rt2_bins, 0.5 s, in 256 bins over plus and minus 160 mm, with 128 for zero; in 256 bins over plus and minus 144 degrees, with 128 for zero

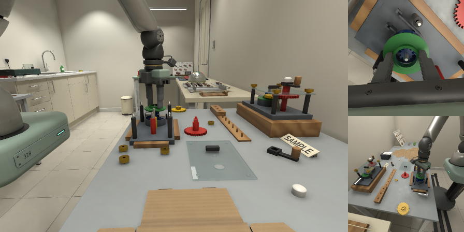R 420 238 891, 0 0 -100, 70 -71 0, 42. Base. Camera 451 -409 1029, 5 96 -28, 100 -6 -1

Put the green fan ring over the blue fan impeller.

0 128 128 110 128 128 128 252 128 128 128
